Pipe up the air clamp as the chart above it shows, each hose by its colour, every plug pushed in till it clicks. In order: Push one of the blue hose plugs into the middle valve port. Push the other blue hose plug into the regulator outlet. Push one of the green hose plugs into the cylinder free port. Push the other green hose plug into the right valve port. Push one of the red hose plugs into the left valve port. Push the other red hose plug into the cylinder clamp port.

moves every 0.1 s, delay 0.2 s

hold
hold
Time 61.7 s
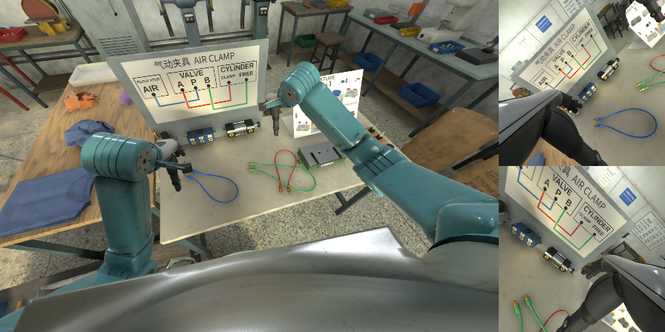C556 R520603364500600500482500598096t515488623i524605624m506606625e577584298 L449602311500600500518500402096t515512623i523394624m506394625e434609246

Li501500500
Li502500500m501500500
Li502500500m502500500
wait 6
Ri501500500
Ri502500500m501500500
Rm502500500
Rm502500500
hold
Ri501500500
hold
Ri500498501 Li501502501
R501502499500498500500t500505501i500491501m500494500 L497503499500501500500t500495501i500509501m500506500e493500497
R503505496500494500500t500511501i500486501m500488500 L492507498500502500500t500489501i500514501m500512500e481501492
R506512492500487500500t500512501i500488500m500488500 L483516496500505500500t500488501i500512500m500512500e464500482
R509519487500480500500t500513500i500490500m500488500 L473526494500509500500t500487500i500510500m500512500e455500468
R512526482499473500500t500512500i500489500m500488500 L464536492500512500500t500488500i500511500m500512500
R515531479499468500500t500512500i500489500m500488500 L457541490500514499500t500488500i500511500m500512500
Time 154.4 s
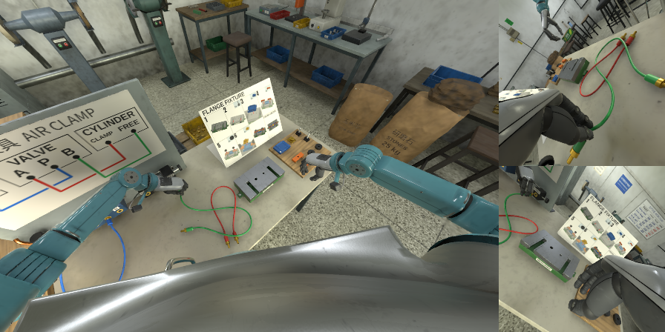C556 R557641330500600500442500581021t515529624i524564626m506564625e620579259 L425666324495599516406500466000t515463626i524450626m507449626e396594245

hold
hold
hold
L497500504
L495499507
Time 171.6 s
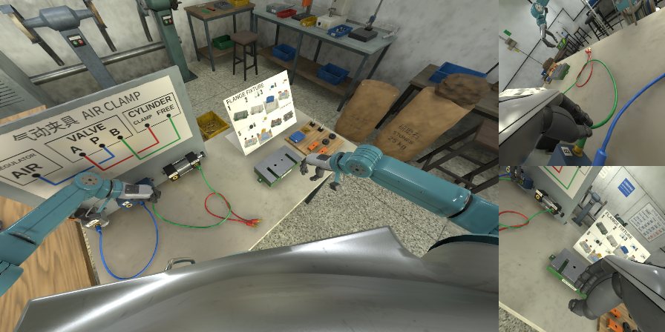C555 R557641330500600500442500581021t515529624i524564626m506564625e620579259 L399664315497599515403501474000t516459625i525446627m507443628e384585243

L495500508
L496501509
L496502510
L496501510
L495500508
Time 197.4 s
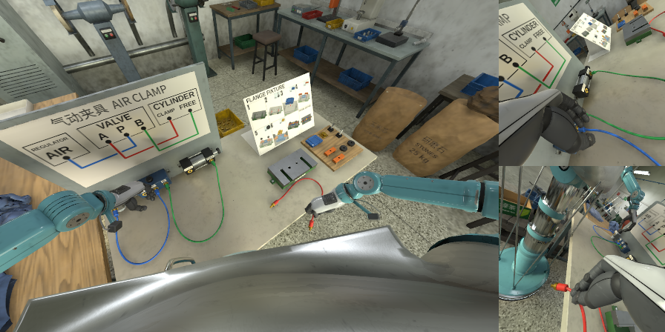C556 R562658297502600500401502489000t514540625i523545624m506552625e625564266 L410641302500600500475500403021t515471624i523436625m507435625e371569217

hold
hold
hold
hold
hold
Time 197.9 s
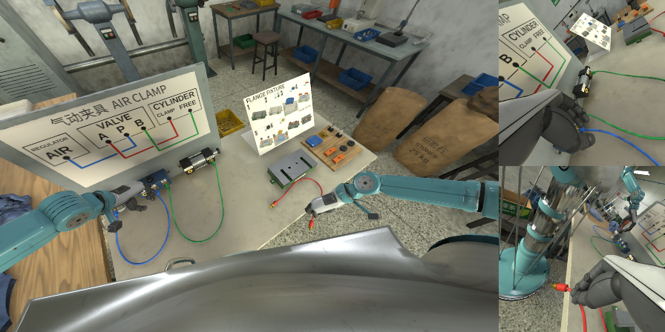C556 R562658297502600500401502489000t514540625i523545624m506552625e625564266 L410641302500600500475500403021t515471624i523436625m507435625e371569217

hold
hold
hold
hold
hold
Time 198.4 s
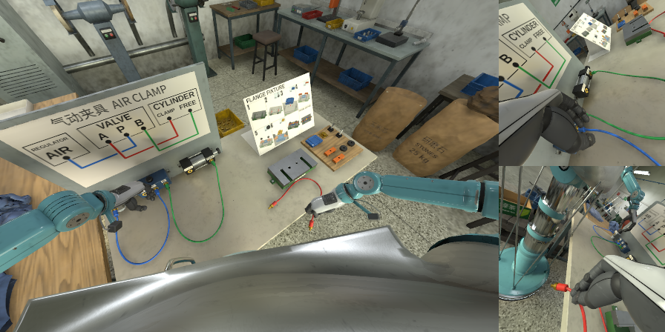C556 R562658297502600500401502489000t514540625i523545624m506552625e625564266 L410641302500600500475500403021t515471624i523436625m507435625e371569217

hold
hold
hold
hold
hold
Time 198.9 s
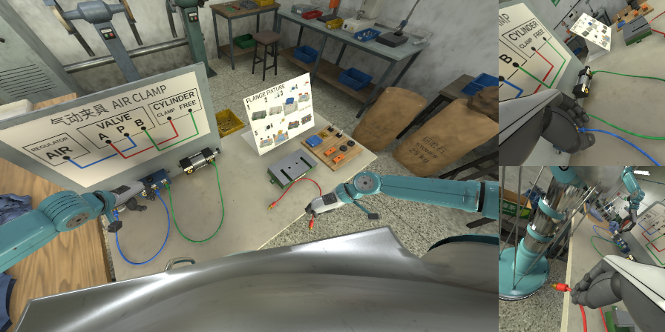C556 R562658297502600500401502489000t514540625i523545624m506552625e625564266 L410641302500600500475500403021t515471624i523436625m507435625e371569217

R495500501500503500500
R489500503500508500500
R480500505500515500500
R471500507500520500500
R464500508500524500500e492519499
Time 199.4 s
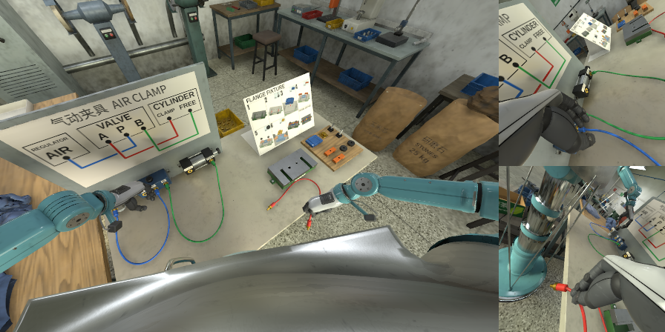C556 R557658298503600500400503501000t514540625i523545624m506552625e624565267 L410641302500600500475500403021t515471624i523436625m507435625e371569217

R462500508500526500500e489528493
R461500509500528500500
R461500511500529500500
R461501513501528500500
R463502514501527500500
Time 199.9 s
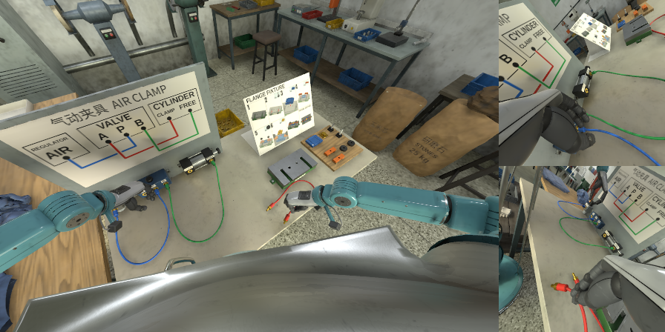C556 R537658303502600498411503545000t514540625i523545624m506552625e617581264 L410641302500600500475500403021t515471624i523436625m507435625e371569218

R465503515500526500500
R466504516500525500500
R467506517501524499500
R468507518501522499500
R469507518500521500500
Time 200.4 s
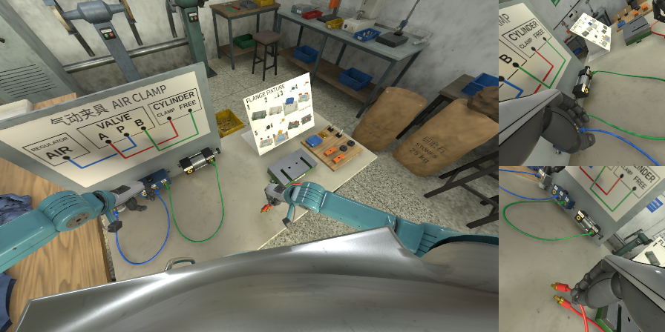C556 R519660311501600498441502580000t514540625i523545624m506551625e596602257 L410641302500600500475500403021t515471624i523436625m507435625e371569217

R469507518500521500500
R469508517500521500500
R470509516500520499500e452509506
R478514512500516499500e464504507
R487518507501510500500e476502503
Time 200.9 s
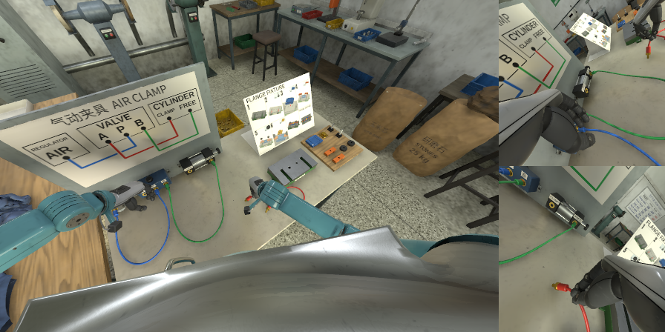C556 R503664320500600497475503597000t514541625i523545624m506551625e570612257 L410641302500600500475500403021t515471624i523436625m507435625e371569218

R494521503501506500500e485502499
R497520502501504500500
R498518501500503500500
R498515500500502500500t503516494
R499509500t503511496i500502501m500497498
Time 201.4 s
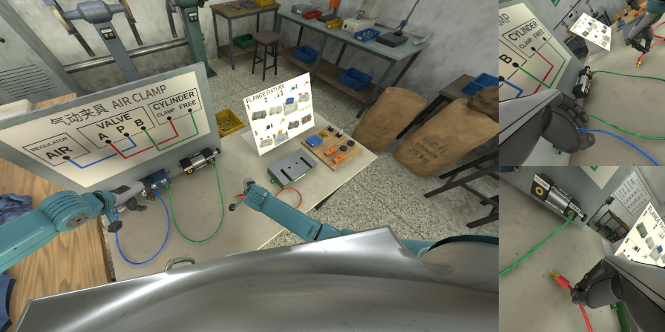C556 R499674323500600497487503599000t514541625i523545624m506551625e561612258 L410641302500600500475500403021t515471624i523436625m507435625e371569217

R500503500500501500500t502499498i501510502m500505499
Rt501490500i501517502m500512500
R500500500t501487500i501518501m500512500
Ri500516498m500510500
Rt500495500i500512498m500503500
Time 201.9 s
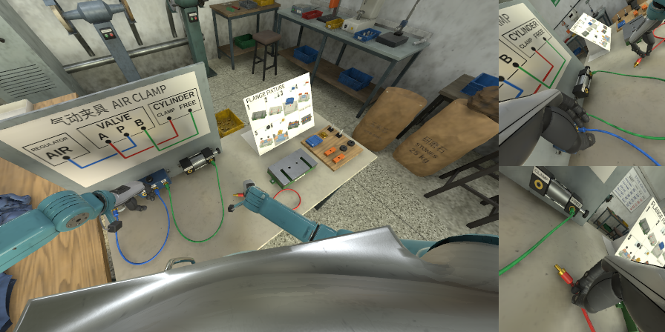C556 R498676323500600497489503599011t515534625i524558626m506562625e560612258 L410641302500600500475500403021t515471624i523436625m507435625e371569218

Rt500499500i500508498
hold
R500496500i500502500
R500490500i500500501m500499500
R500482500i500496502
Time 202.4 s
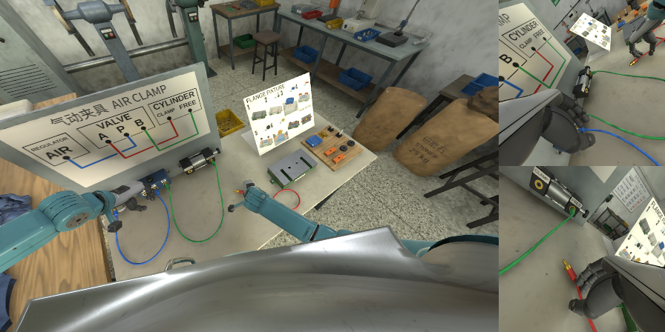C556 R498676323500600497489503599024t515529624i524570623m506565625e560612257 L410641302500600500475500403021t515471624i523436625m507435625e371569217

R500475500i500495502
R500471500i500495501
R500471500
R500477500
R500485500
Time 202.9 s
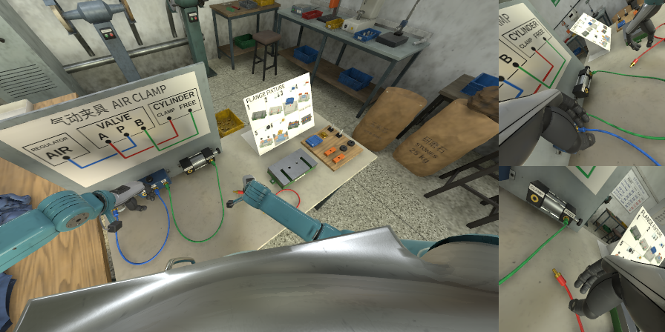C556 R498663323500600498489502599021t515529624i524565626m506565625e561612257 L410641302500600500475500403021t515471624i523436625m507435625e371569217

R500493500
R500497501
hold
R500500500
hold
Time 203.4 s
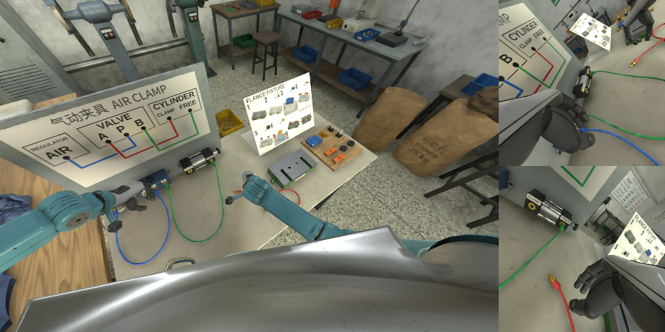C556 R498659323500600497489503599020t515529624i524564625m506565625e562612258 L410641302500600500475500403021t515471624i523436625m507435625e371569217

hold
R500493500e506497508 L506501502
R501485500e508497510 L514503504
R507481501501498500500 L527506509
R517483502501495500500 L539509513
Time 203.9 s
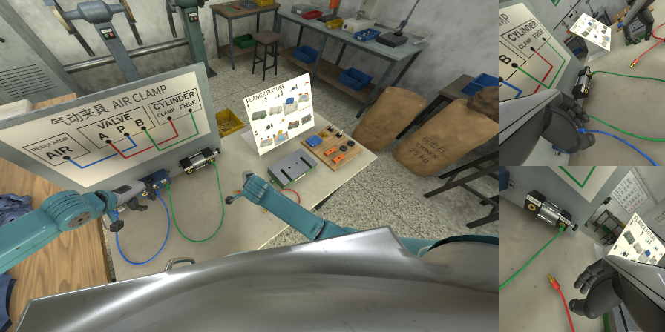C556 R498656323500600498489502599020t515529624i524564625m506565625e563612260 L412641302500600500475500403021t515471624i523436625m507435625e372572218

R534486504501492500500 L550511516500501500500
R550488505500488500500 L556512517499501501500
R561488506500485501500 L559512518
R565487507500484501500e573468502 L559513519500501500500
R566487507500483500500e573457502 L558513518500501500500
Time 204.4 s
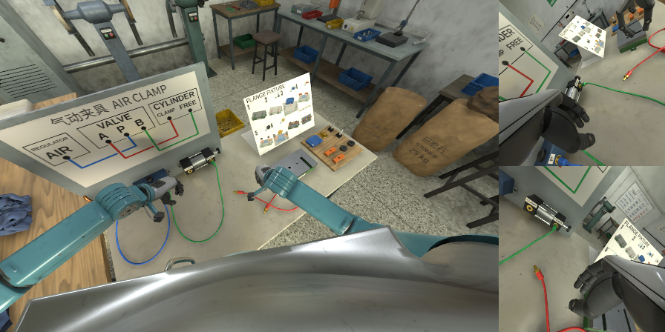C556 R518648325500600499472501596020t515529624i524564625m506565625e585607260 L438647311500600499474499403021t515471624i523436625m507435625e387592230

R565488507500483500500e567450501 L558513518
R560489506500485500500e556448499 L558513519500501500500
R552490506500487500500 L558513518
R537492504500491501500 L558512518500501500500
R523495503500495501500 L558513518
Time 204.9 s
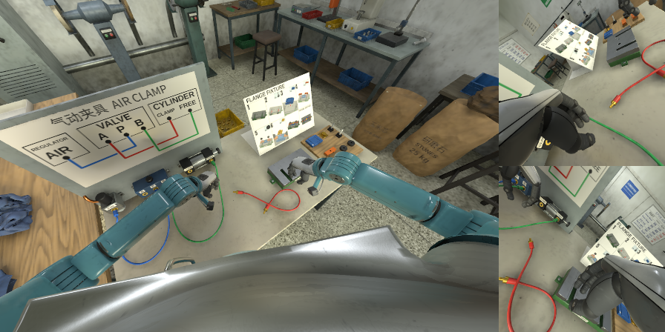C556 R550642328501600500446500584020t515529624i524564625m506565625e617582261 L468654321500600498473498404021t515471624i523436625m507435625e412604244

R511498501 L553511517
L545510514500501500500e539497520
L531507510
L519504506
L509502502
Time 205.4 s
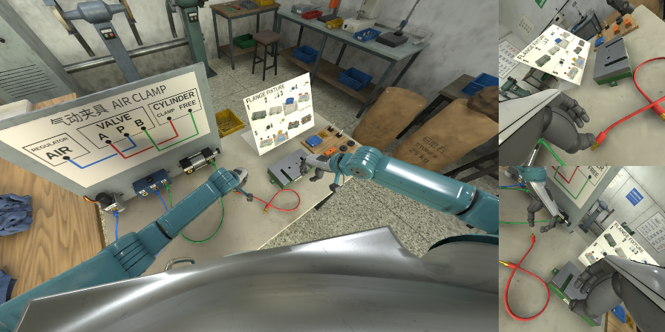C556 R556640329500600500442500582020t515529624i524564625m506565625e622575260 L494660329499600497471497404021t515471624i523436625m507435625e435605255

hold
hold
hold
hold
L500505500
L500512500500501500500
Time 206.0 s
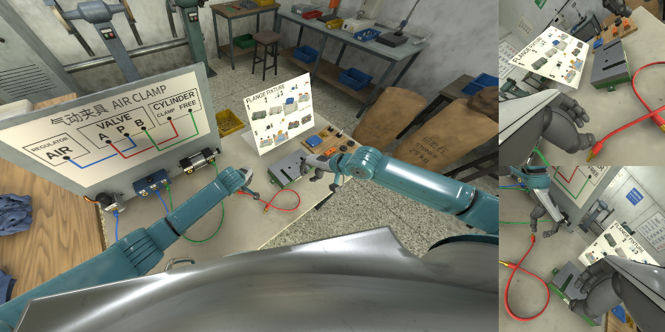C556 R556640329500600500442500582020t515529624i524564625m506565625e622575261 L496660329500600498471498404021t515471624i523436625m507435625e437605256

L500522500500503500500
L500530500500503500500
L499531500500502500500
L499526499t500497500i500502500m500503500
L500519499500501500500t500495500i500504500m500505500
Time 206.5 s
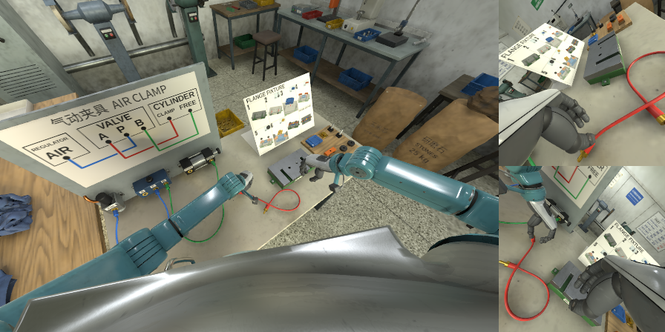C556 R556640329500600500442500582020t515529624i524564625m506565625e622575260 L496672329499600497468497405021t515471624i523436625m507435625e440605256

L500513500m500505500
L500507500t500495500i500504500m500505500
L500502500t500496500i500504500m500505500
Lt500496500i500504500m500505500
Lt499496500i500504500m500505500
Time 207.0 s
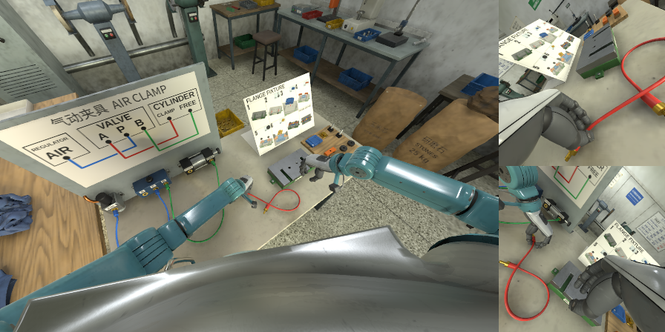C556 R556640329500600500442500582020t515529624i524564625m506565625e622575261 L496678329499600498467498406008t516465624i523441625m507443625e442605256

Lt499495500i500504500m500505500
Lt500495500i500505500m500505500
Lt500493500i500505500m500506500
Lt500497499i500506499m500507499
Li500507499
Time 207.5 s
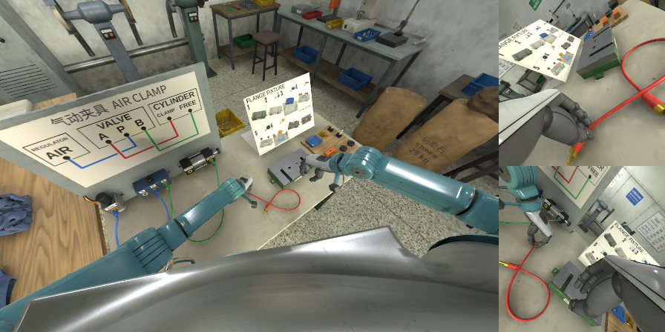C556 R556641329500600500442500582020t515529624i524564625m506565625e622575261 L496677330499600498467498406002t515463626i524445626m507447626e442604256

Lt500493498i499505499m499504498
Lt500487496i498504498m499505497
Lt501481494i498505497m499507496
Lt501479493i498507497m499509496
hold
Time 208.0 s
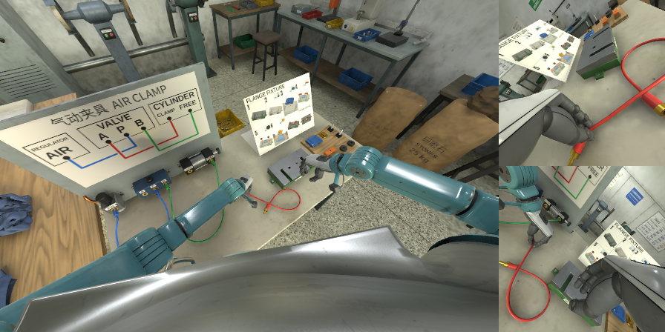C556 R556641329500600500442500582020t515529624i524564625m506565625e622575261 L496677329499600498467498406000t515464626i524447626m507449626e442605256

hold
hold
L499496499
L498488498500500500500
L491477497500503500500
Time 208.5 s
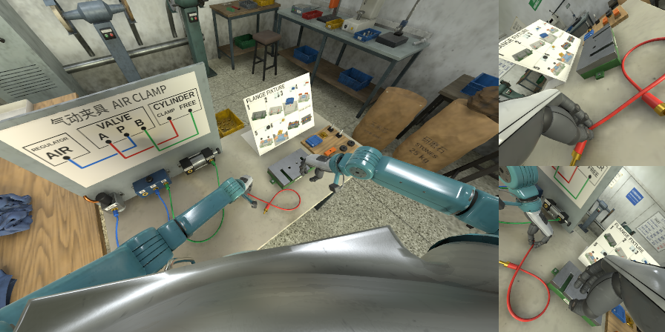C556 R556641329500600500442500582020t515529624i524564625m506565625e622575261 L496677329499600497467497406000t516464626i524447626m508450627e442605256

L481471493500506501500
R500500500 L471469489501509501500e454497495
L463471486501512502500e446493494
L455478483501516502500
L450485481501519502500
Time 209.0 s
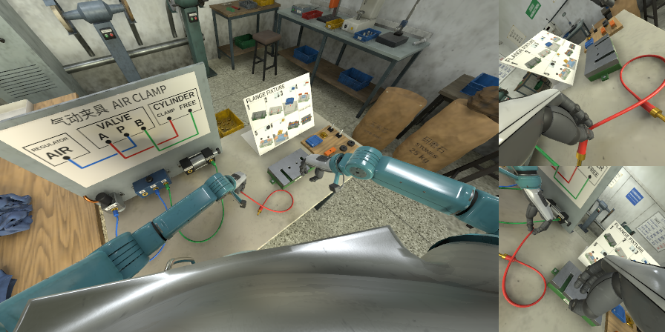C556 R556641329500600500442500582020t515529624i524564625m506565625e622575261 L485663325497600500456498410000t516463626i525447626m508449627e423604253

L446492480502522502500
L445496479502523502500
L444497479502523502500
L443497479502522502500
L443497479502522502500
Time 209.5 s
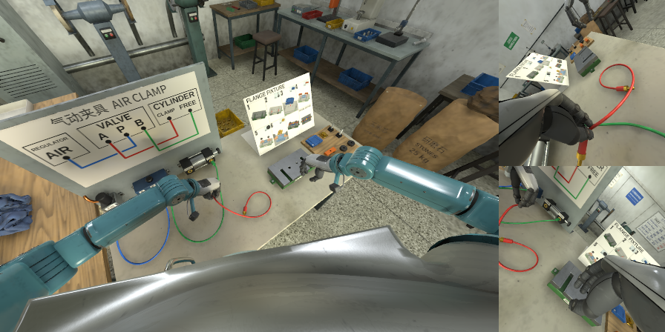C556 R556640329500600500442500582020t515529624i524564625m506565625e622575260 L457658314494600506425499434000t516463626i525447626m508449627e393592246

L443497478503523501500
L442498479503523501500
L442498480503522501500
L443497480503522501500
L444498480503522500500
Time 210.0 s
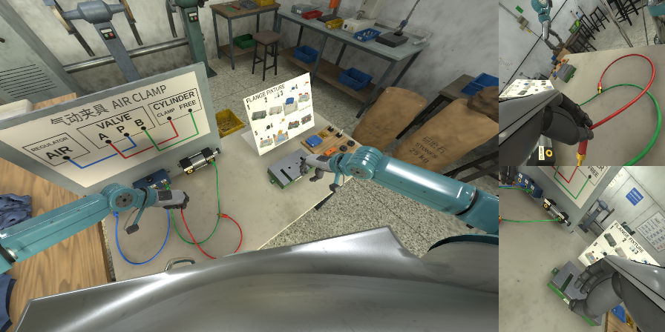C556 R556640329500600500442500582020t515529624i524564625m506565625e622575260 L427657303495599513405499468000t516463626i525447626m508449627e376574237

L449503487503520500500
L456509496502515500500
L469514506501509500500
L481516513
L489515514
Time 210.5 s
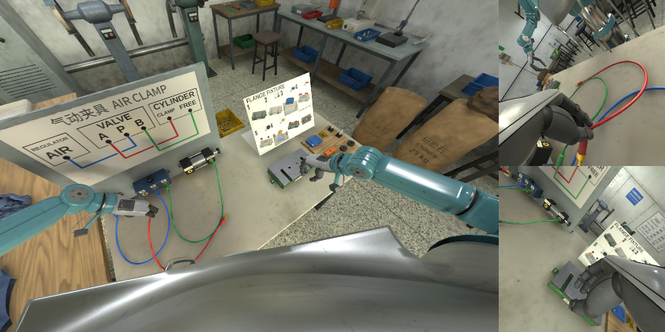C556 R556640329500600500442500582020t515529624i524564625m506565625e622575261 L403659298500598519400501498000t516463626i525447626m508449627e374573234

L492512511
L496507506
L499502503
L500500501
hold
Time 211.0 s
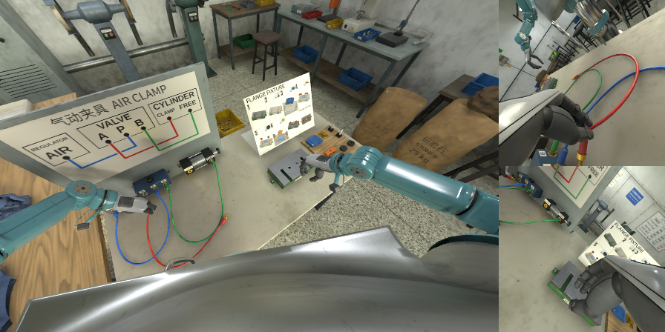C556 R556640329500600500442500582020t515529624i524564625m506565625e622575260 L400664303500598519400500499000t516463626i525447626m508449627e378577239

hold
hold
hold
L497497503
L495495507
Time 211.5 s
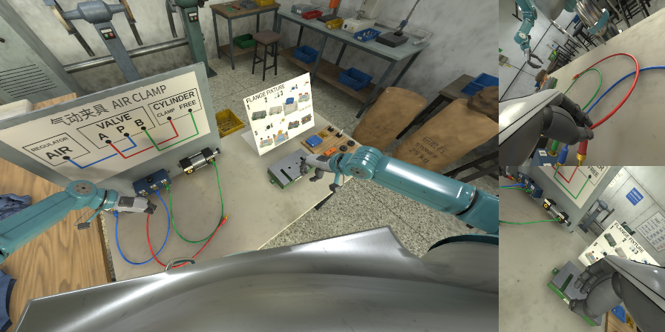C556 R556640329500600500442500582020t515529624i524564625m506565625e622575261 L400664303500598519400500498000t516463626i525447626m508449627e378577239

L493494511
L493495511
L494497509
L496499507
L497500504
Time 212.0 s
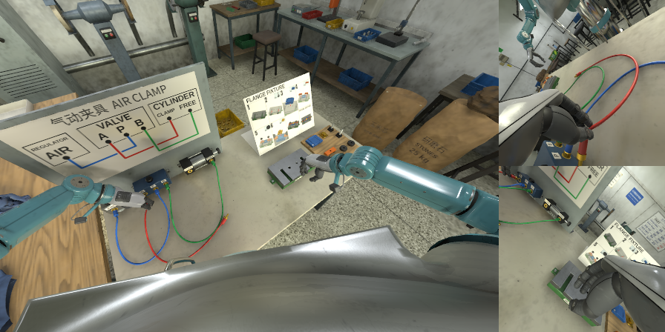C556 R556640329500600500442500582020t515529624i524564625m506565625e622575260 L397662308500598519400500498000t516463626i525447626m508449627e379577243

hold
hold
hold
hold
hold
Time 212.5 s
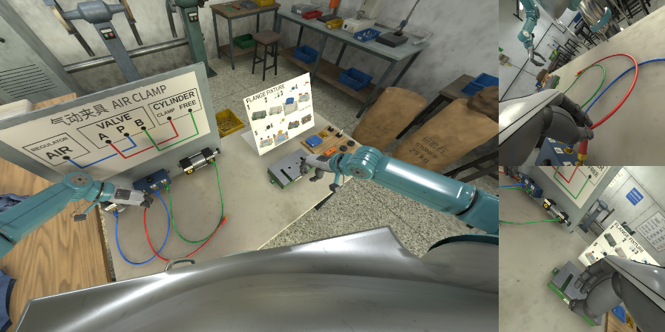C556 R556640329500600500442500582020t515529624i524564625m506565625e622575261 L396662309500598519400500498000t516463626i525447626m508449627e380578244

hold
L498502503500497500500
L496504506500493500500
L495504508499490500500
L494504510499490500500
L493502511
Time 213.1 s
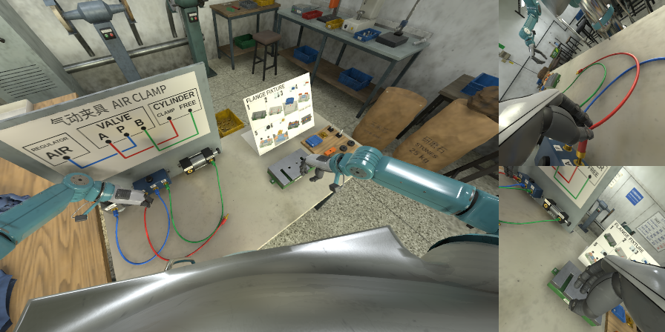C555 R556640329500600500442500582020t515529624i524564625m506565625e621575261 L395663310499598518400500492000t516463626i525447626m508449627e381578244

L493500511501497500500
L492499511
L492499511
L491498510
L491497509
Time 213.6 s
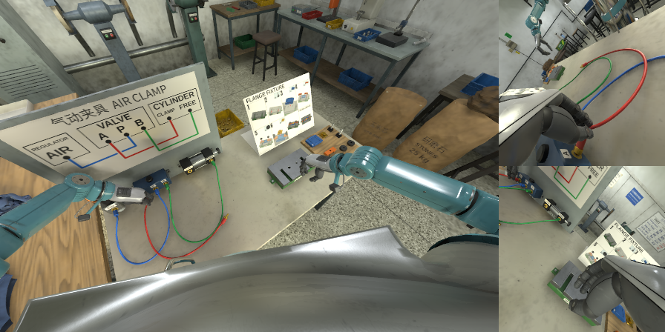C555 R556640329500600500442499582020t515529624i524564625m506565625e621575261 L393664312499599516401501485000t516460625i525446626m509446628e382580247

L491497509502499502500
L491497508m496514493
hold
L494499510
L496500511m496517492
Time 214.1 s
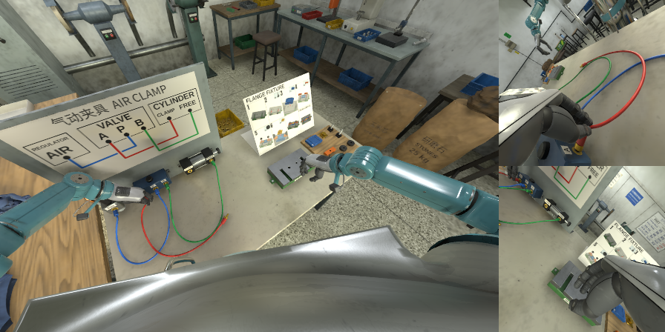C555 R556640329500600500442499582020t515529624i524564625m506565625e621575261 L392664312498599516401500486000t515456624i525446627m510442630e382579247

L497500512
L498501511
L499501511
L497500510
L496499509
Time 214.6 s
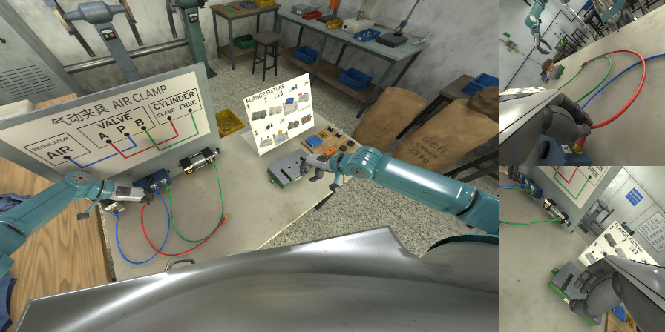C555 R556640329500600500442499582020t515529624i524564625m506565625e621575261 L393664313498599516401500486000t515456624i525446627m509442629e383580248

L495498509
hold
hold
hold
hold
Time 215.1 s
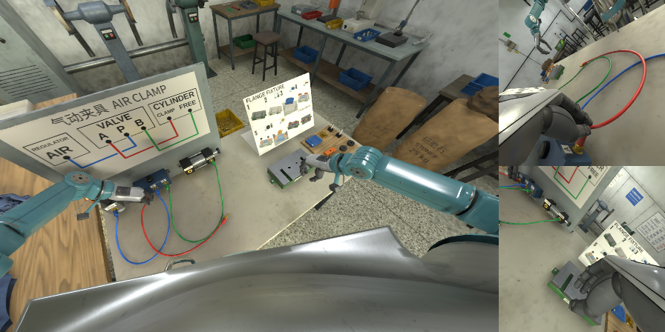C555 R556640329500600500442500582020t515529624i524564625m506565625e621575261 L392664313498599516401500485000t515456624i525446626m508443629e382580248

hold
hold
hold
hold
hold
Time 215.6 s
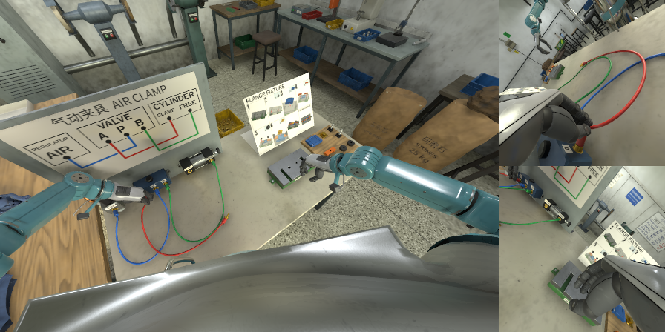C555 R556640329500600500442500582020t515529624i524564625m506565625e621575261 L392664313498599516401500485000t515456624i525446626m508443629e382580248

hold
hold
hold
hold
hold
hold
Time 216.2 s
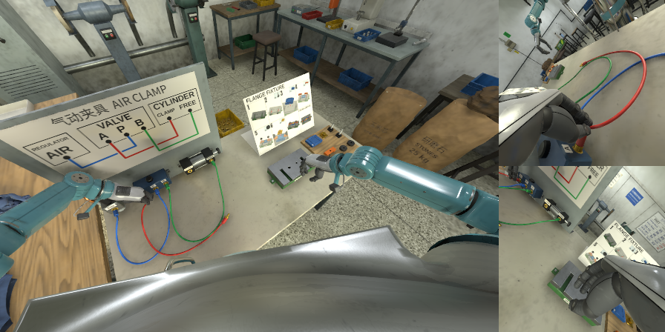C555 R556640329500600500442500582020t515529624i524564625m506565625e621575261 L392664313498599516401500485000t515456624i525446626m508443629e383580248

hold
hold
hold
hold
hold
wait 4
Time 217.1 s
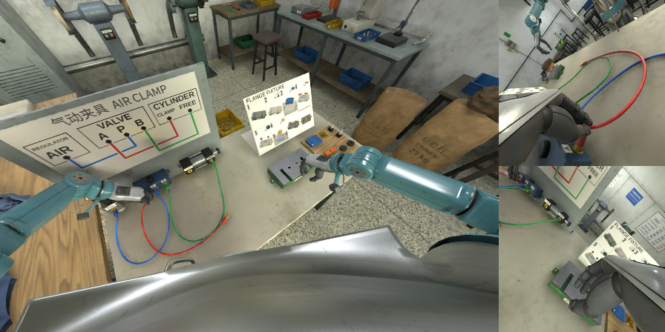C555 R556640329500600500442500582020t515529624i524564625m506565625e621575261 L392664313498599516401500485000t515456624i525446626m508443629e383580248

hold
hold
hold
hold
hold
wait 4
